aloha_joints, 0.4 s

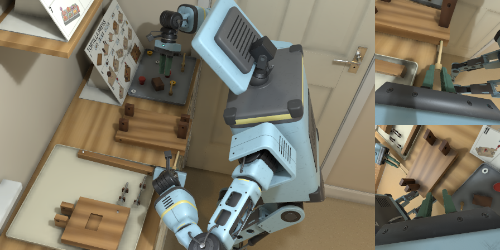R joints 109 61 -71 110 -67 84 0, 455 -228 192, -3 48 -87, 76 -56 -34, 25. L joints 69 71 -70 133 -79 41 -49, 330 144 35, -1 -79 -62, -100 1 0, 17. Torso joints 428. Base. Camera 220 1237 1380, 5 -71 -71, -98 -18 10
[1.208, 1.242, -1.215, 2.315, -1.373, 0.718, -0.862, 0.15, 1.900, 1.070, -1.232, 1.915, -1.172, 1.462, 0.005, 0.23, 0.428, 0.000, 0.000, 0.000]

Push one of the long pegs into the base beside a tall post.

[1.184, 1.232, -1.226, 2.303, -1.399, 0.686, -0.865, 0.00, 1.900, 1.069, -1.231, 1.915, -1.172, 1.462, 0.003, 0.23, 0.428, 0.000, 0.000, 0.000]
